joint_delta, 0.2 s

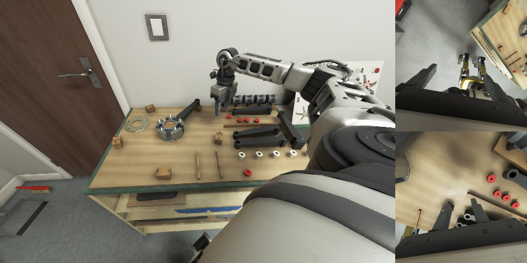R joints 79 72 -76 87 -91 96 12, 428 -441 116, -6 2 -100, 5 -100 -3, 46. L joints 169 40 -124 90 -34 115 -136, 295 235 485, 0 0 -100, 0 -100 0, 110. Torso joints 371. Base. Head -38 43. Camera 105 -51 449, 58 -45 -68, -62 -79 0

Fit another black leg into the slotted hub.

R485559506544489497731500 B500500500
